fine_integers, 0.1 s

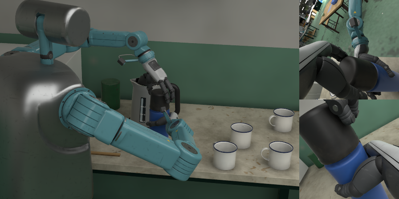R 530 55 140, -25 91 -34, 97 26 -1, 60, tips 15 13 124, 21 97 127, 4 81 126. L 537 38 248, 21 3 -98, -8 100 1, 84, tips 15 2 124, 21 -97 125, 4 -96 125. Camera -552 -1293 952, 57 73 -39, 79 -61 2
53015,5463,14014,-12313,-15984,-8561,6044,1540,1331,12369,2085,9652,12684,423,8099,12561,53659,3794,24786,-1133,29316,255,8368,1521,206,12443,2076,-9685,12500,418,-9639,12521

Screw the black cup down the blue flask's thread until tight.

53029,5476,14019,-12320,-16019,-8568,4532,1792,4867,11598,2085,8351,12884,488,6685,12231,53565,3699,24822,-6892,28567,791,8122,1536,193,12444,2072,-9509,12502,427,-9528,12521
